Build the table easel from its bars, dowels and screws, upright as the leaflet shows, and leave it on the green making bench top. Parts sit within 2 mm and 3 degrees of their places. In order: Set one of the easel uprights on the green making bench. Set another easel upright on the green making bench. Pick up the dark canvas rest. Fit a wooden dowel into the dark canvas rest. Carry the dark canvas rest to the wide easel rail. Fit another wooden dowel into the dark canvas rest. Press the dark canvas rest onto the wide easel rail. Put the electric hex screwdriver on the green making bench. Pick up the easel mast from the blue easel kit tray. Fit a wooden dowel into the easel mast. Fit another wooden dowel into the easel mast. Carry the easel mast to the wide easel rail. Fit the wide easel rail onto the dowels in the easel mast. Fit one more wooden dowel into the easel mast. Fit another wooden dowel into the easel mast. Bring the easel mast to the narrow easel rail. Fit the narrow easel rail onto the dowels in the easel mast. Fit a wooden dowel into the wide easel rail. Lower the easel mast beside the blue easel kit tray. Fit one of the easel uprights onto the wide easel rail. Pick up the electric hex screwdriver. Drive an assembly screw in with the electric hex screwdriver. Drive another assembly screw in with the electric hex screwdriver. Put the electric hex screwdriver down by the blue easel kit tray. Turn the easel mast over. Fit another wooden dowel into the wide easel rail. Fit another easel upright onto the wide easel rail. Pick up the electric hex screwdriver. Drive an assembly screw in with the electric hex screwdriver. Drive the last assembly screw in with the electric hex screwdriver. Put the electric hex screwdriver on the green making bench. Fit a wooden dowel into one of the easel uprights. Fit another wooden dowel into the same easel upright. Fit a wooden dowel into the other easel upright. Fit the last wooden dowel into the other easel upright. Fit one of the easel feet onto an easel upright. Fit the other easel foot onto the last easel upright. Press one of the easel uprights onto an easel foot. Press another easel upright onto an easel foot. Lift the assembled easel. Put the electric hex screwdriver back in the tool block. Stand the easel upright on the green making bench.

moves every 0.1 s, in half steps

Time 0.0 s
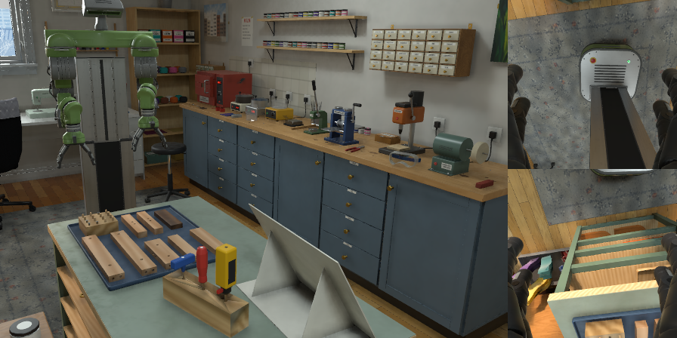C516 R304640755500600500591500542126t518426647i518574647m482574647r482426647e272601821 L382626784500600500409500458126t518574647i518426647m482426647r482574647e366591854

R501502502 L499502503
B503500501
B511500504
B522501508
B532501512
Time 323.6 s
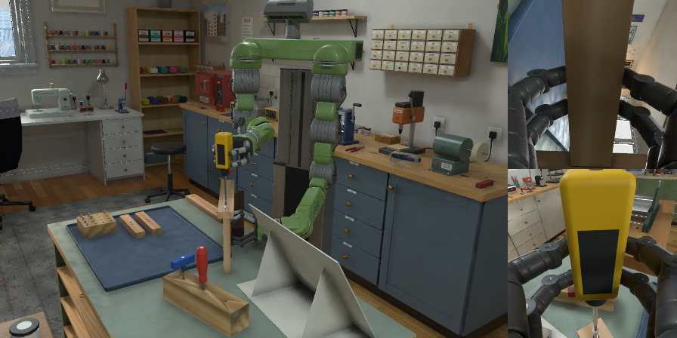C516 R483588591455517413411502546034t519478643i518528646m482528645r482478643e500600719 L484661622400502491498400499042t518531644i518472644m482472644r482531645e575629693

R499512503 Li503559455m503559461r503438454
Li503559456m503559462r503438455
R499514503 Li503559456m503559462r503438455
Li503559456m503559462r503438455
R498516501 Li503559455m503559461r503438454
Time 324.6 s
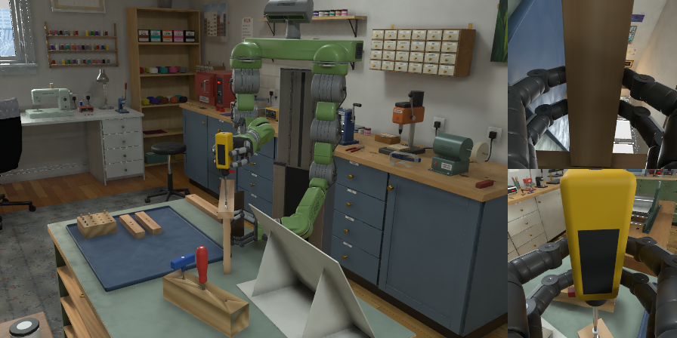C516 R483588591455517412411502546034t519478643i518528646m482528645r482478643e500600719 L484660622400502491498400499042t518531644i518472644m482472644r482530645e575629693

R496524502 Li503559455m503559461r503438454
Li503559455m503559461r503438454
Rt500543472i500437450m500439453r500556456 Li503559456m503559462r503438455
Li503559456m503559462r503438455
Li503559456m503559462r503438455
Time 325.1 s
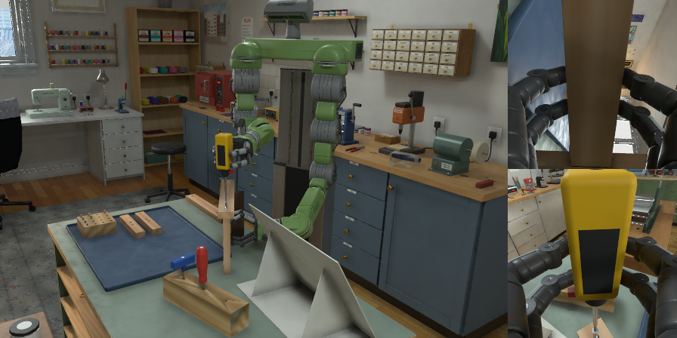C516 R483589591455517412411502546034t519478643i518528646m482528645r482478643e500600719 L484660622400502491498400499042t518531644i518472644m482472644r482530645e575629693

Li503559455m503559461r503438454
Li503559455m503559461r503438454
R499518503 Li503559456m503559462r503438455
R499518503 Li503559456m503559462r503438455
Li503559456m503559462r503438455
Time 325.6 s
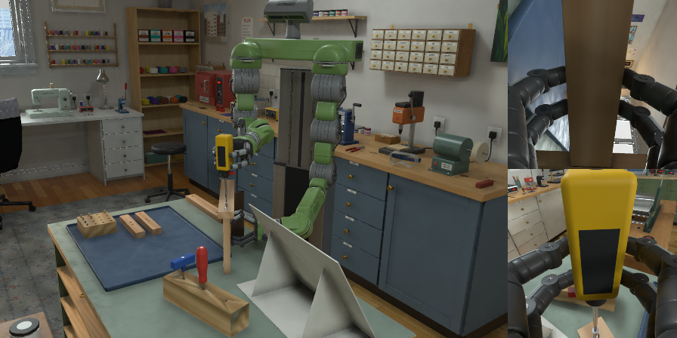C516 R483590591455517412411502545034t519478643i518528646m482528645r482478643e500600719 L484660622400502491498400499042t518531644i518472644m482472644r482530645e575629693

R496518502 Li503559455m503559461r503438455
R496518502 Li503559455m503559461r503438455
R497518503 Li503559455m503559461r503438454
R497518503 Li503559456m503559462r503438455
R497518503 Li503559455m503559461r503438455
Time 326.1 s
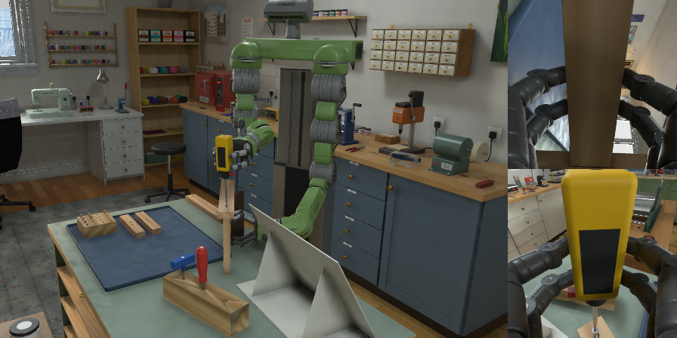C516 R483590591456517412411502545034t519478643i518528646m482528645r482478643e500601719 L484660622400502491498400499042t518531644i518472644m482472644r482530645e575629693

R496520502 Li503559455m503559461r503438455
Li503559455m503559461r503438455
R497520503 Li503559455m503559461r503438455
R497520503 Li503559456m503559462r503438455
Li503559456m503559462r503438455
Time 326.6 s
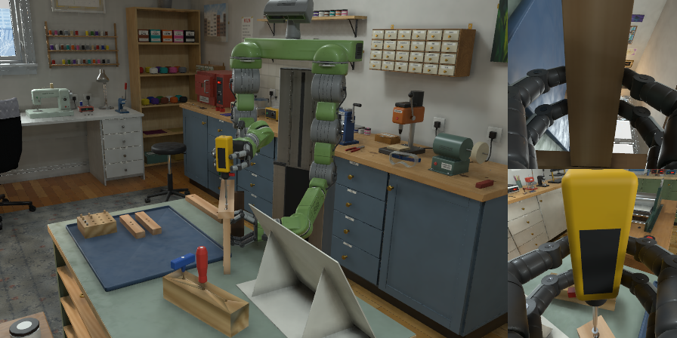C516 R483591591456517412411502545034t519478643i518528646m482528645r482478643e500601719 L484660622400502491498400499042t518531644i518472644m482472644r482530645e575629693

R496520502 Li503559455m503559461r503438455
R496520502 Li503559455m503559461r503438455
R497522503 Li503559455m503559461r503438455
Li503559455m503559461r503438455
R496522502 Li503559455m503559461r503438455
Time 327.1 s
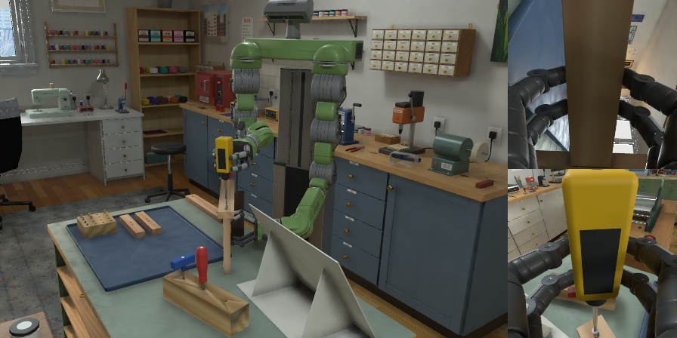C516 R483591591456517412411502545034t519478643i518528646m482528645r482478643e500601720 L484660622400502491498400499042t518531644i518472644m482472644r482530645e575629693

R496522502 Li503559455m503559461r503438455
R496522502 Li503559455m503559461r503438455
R497522503 Li503559455m503559461r503438455
R497522503 Li503559455m504559461r503438455
R497524503 Li503559455m504559461r503438455
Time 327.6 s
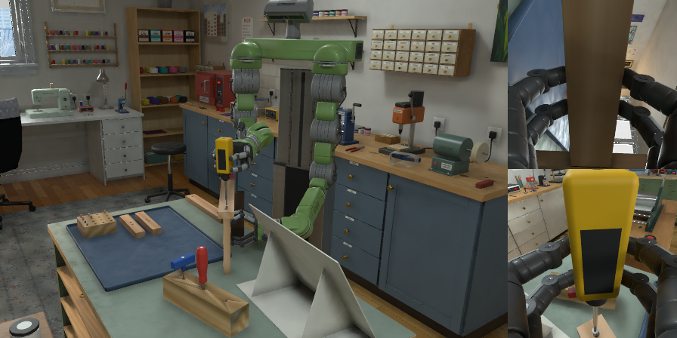C516 R483592591456517412410502544034t519478643i518528646m482528645r482478643e500601720 L484660622400502491498400499042t518531644i518472644m482472644r482530645e575629693

Li503559455m504559461r503438455
R496524502t499543473i500437449m500438452r500555458 Li503559455m504559461r503438455
R496524502 Li503559455m504559461r503438455
R495524502 Li503559455m504559461r503438455
R495526502 Li503559455m504559462r503438455
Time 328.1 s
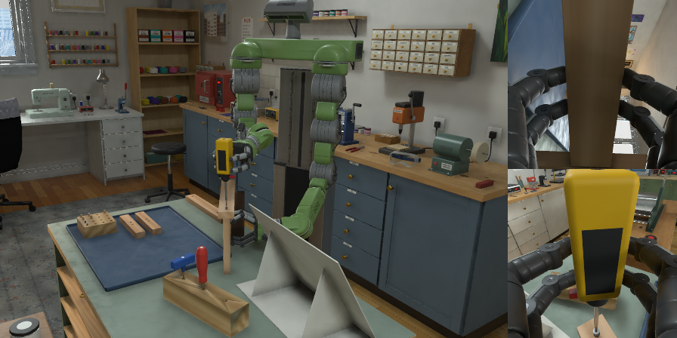C516 R483593591457516411410502544034t518479643i518529646m482529645r482479642e500602720 L484660622400502491498400499042t518531644i518472644m482472644r482530645e575629693

Li503559455m504559462r503438455
R497526503 Li503559455m504559462r503438455
Li503559455m504559461r503438455
R495526502t500542474m500437450r500554460 Li503559455m504559462r503438455
R495526502 Li503559455m504559462r503438455
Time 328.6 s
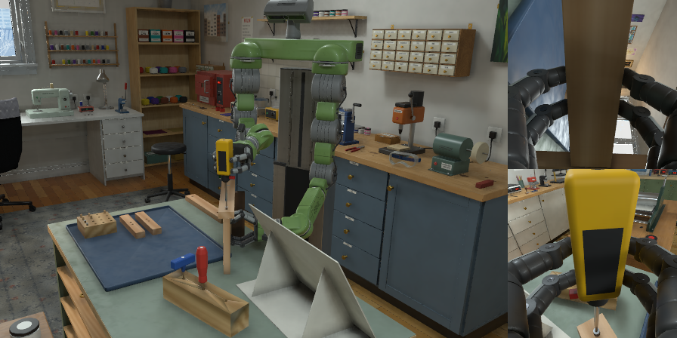C516 R483593591457516411410502544034t518479643i518529646m482529646r482479642e500602720 L484660622400502492498400499042t518531644i518472644m482472644r482530645e575629692

Li503559455m504559462r503438455
Li503559455m504559462r503438455
Li503559455m504559462r503438455
Li503559455m504559462r503438455
Li503559455m504559462r503438455
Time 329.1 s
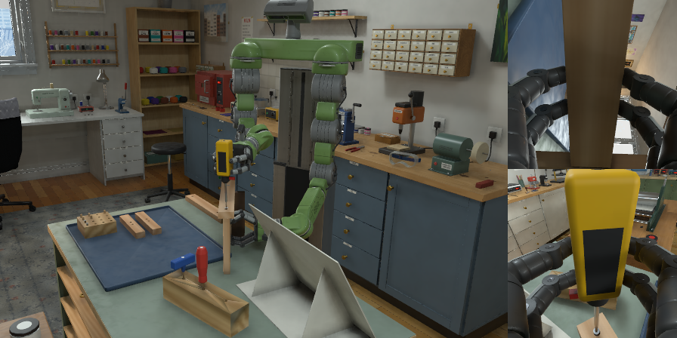C516 R483594591457516411410501544034t518479643i518529646m482529646r482479642e500602720 L484660622400502492498400499042t518531644i518472644m482472644r482530645e575629693

Li503559455m504559462r503438455
R495520504 Li503559455m504559462r503438455
R495522504 Li503559455m504559462r503438455
Li503559455m504559462r503438455
R495522502 Li503559455m504559462r503438455
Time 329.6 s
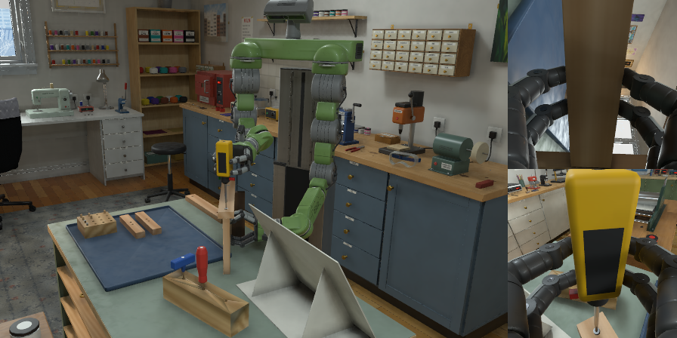C516 R483594591457516411410501543034t518479643i518529646m482529646r482479642e500602721 L484660622400502492498400499042t518531644i518472644m482472644r482530645e575629693

R495524502 Li503559455m504559462r503438455
Ri500436447m500437449r500554461 Li503559455m504559462r503438455
Li503559455m504559462r503438455
Li503559455m504559462r503438455
Li503559455m504559462r503438455
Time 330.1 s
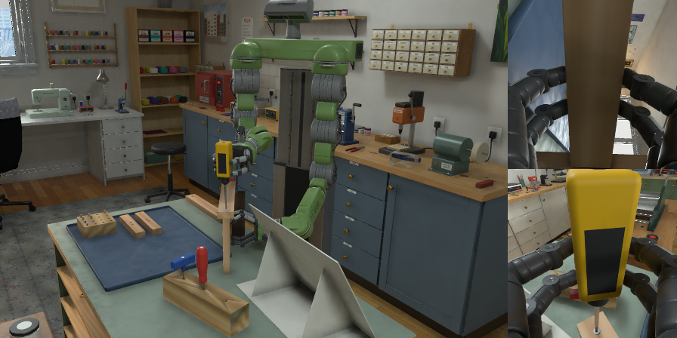C516 R483595591458516411410501543034t518479643i518529647m482530646r482479642e499603721 L484660622400502492498400499042t518531644i518472644m482472644r482530645e575629692

Li503559455m504559462r503438455
R495520504504508498500t501540476i500435445m500436447r500552463 Li503559455m504559462r503438455
R495522504t501539477i500435444m500435446r500552464 Li503559455m504559462r504438455
R495524502 Li503559455m504559462r504438455
R495526502 Li503559455m504559462r504438455
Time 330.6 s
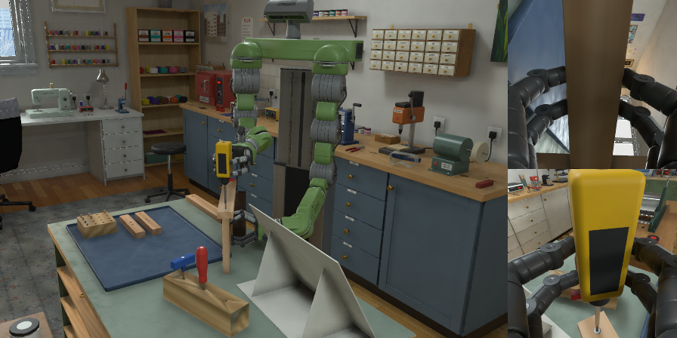C516 R483595590458516410409501542034t519480642i518530647m482531647r482480642e499603721 L484660622400502492498400499042t518531644i518472644m482472644r482530644e575629692

Li503559455m504559462r504438456
Li503559455m504559462r504438456
Li503559455m504559462r504438456
R495526502 Li503559455m504559462r504438456
Li504559455m504559462r504438456
R495524502 Li504559455m504559462r504438456
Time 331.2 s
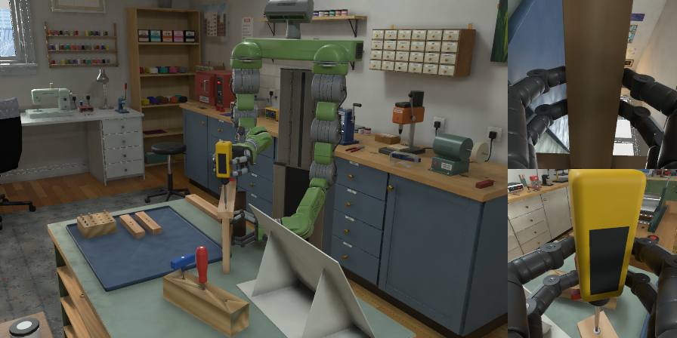C516 R483595591458516410409500542034t519480642i518531647m482531647r482480641e499603721 L484660622400502492498400499042t518531644i518472644m482472644r482530644e575629692

R495518502 Li504559455m504559462r504438456
R495506502t499539478i500435443m500435445r500552465 Li504559455m504559462r504438456
R495490502 Li504559455m504559462r504438456
R495472502 Li504559455m504559462r504438456
R497452503 Li504559454m504559462r504438456
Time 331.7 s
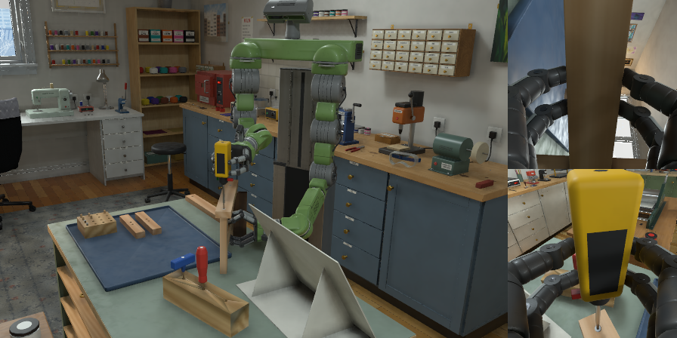C516 R482594590457519412410500543034t518480642i518530647m482531647r482481642e499602720 L484660622400502493498400499042t518531644i518473644m482472644r482530644e575629692

R500428504 Li504559454m504559462r504438456
R501412506497506497500t501541475i500435447m500435449r500553459 Li504558455m504559462r504438456
R493426510494508487500t501542473i500436448m500437450r500554456 L502506505i504558455m504559462r504438456
R481474517495510469500t500544471i500438452m500439454r500556453 Li504559455m504559461r504438455
R466504522491514449500 Li504559455m504559461r504438455
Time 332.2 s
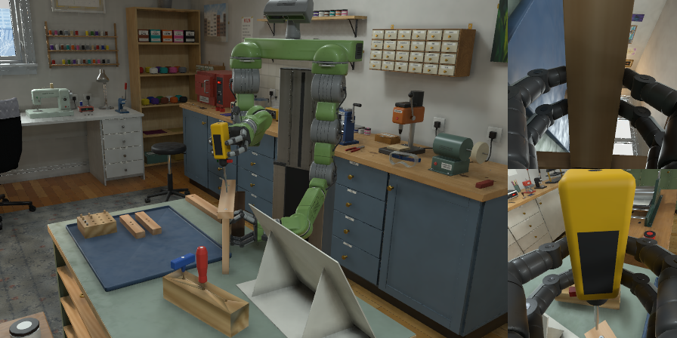C516 R480581592455522413414516548034t518478643i518528645m482529645r482478644e500597717 L484661622400502492498400499042t518531644i518473644m482472644r482531644e575629693

R454536529486520434500 Li504558455m504559461r504438455
R447558534485524426500 Li504558455m504559461r504438455
R445564535485526421500 Li504558455m504559461r504438455
R445562535485530421500 Li504558455m504559461r504438455
R446564537486534423500 Li504558455m504559461r504438455
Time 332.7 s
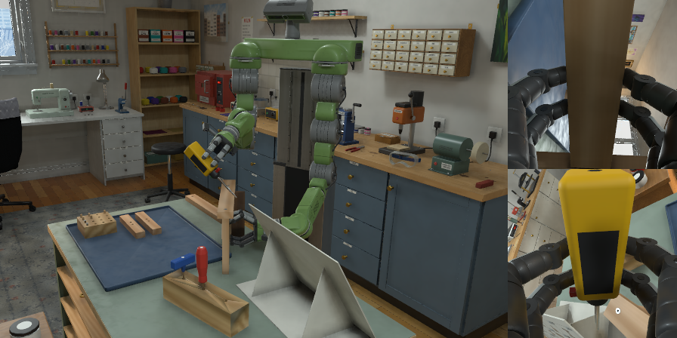C516 R466597601458542419459571558034t518478643i518528645m482529645r482479644e495601722 L484661622400502492498400499042t518531644i518473644m482472644r482531644e575629693

R445562535487536425500 Li504558455m504559461r504438455
R445564535489540424500 Li504558455m504559461r504438456
R445562535489544426500 Li504558455m504559461r504438456
R445564535491546430500 Li504558455m504559461r504438456
R447562534492548432500 Li504558455m504559461r504438456
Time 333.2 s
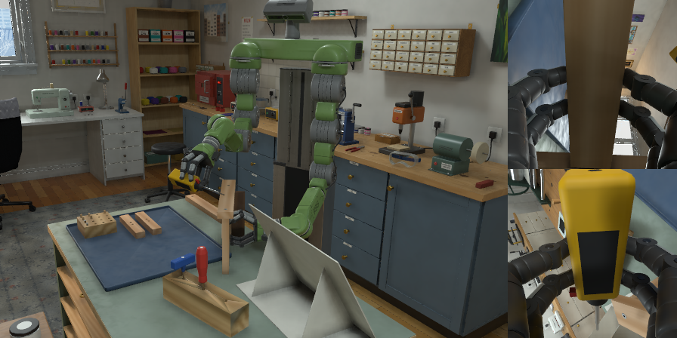C516 R451615610465561429536579550034t518478643i518528645m482529645r482479644e490604724 L484661622400502492498400499042t518531644i518473644m482472644r482531644e575629693

R447564534493552433500 Li504558455m504559461r504438456
R447564534493556435500 Li504558455m504559461r504438456
R445562535494558437500 Li504558455m504559461r504438456
R445564535497560438500i500438453m500438455r500555453 Li504558455m504559461r504438456
R445562535498562442500 Li504558455m504559461r504438456
